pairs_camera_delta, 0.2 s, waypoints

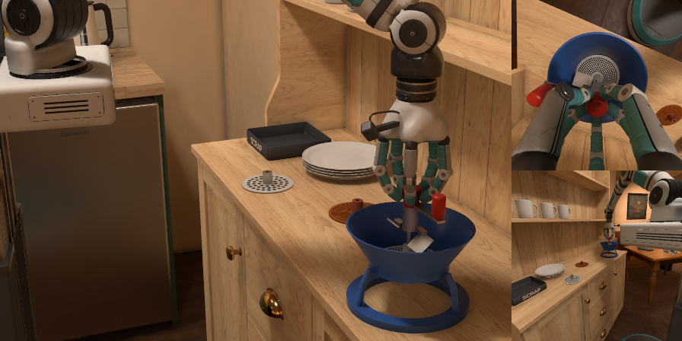R 242 33 1281, 3 94 33, 26 -32 91, 25, tips 0 -21 146, 20 -7 146, 12 17 146, -12 16 146, -19 -6 146. Base. Camera 666, -3 -94 -34

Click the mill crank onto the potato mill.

position x=+0 y=+8 z=+3 rotation rx=+0.0 ry=+0.0 rz=-0.1 grip=-15 thumb thumb_x=+0 thumb_y=+20 thumb_z=-12 index index_x=-29 index_y=+7 index_z=-19 middle middle_x=-15 middle_y=-23 middle_z=-17 ring ring_x=+17 ring_y=-23 ring_z=-18 little little_x=+28 little_y=+8 little_z=-18 | base forward=+0 left=+0 turn_left=+0.0
